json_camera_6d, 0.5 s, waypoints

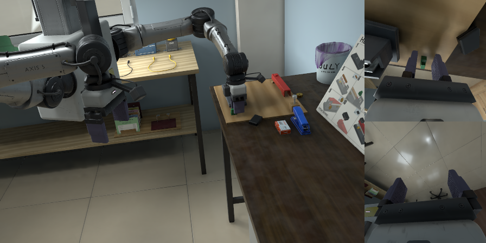R -166 10 887, 12 88 46, -32 47 -82, 94. L 208 -53 1433, 12 88 46, 11 45 -89, 34. Base. Camera 669, -12 -88 -46
{"right": {"position": [-0.166, 0.010, 0.887], "rotation": [0.939, 0.048, -0.342, -0.323, 0.471, -0.821], "gripper": 0.094}, "left": {"position": [0.208, -0.053, 1.433], "rotation": [0.987, -0.157, 0.045, 0.111, 0.446, -0.888], "gripper": 0.034}, "base": [0.000, 0.000, 0.000]}

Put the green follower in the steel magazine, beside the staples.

{"right": {"position": [-0.166, 0.010, 0.887], "rotation": [0.939, 0.048, -0.342, -0.323, 0.472, -0.821], "gripper": 0.094}, "left": {"position": [0.208, -0.050, 1.435], "rotation": [0.987, -0.156, 0.041, 0.107, 0.445, -0.889], "gripper": 0.024}, "base": [0.000, 0.000, 0.000]}
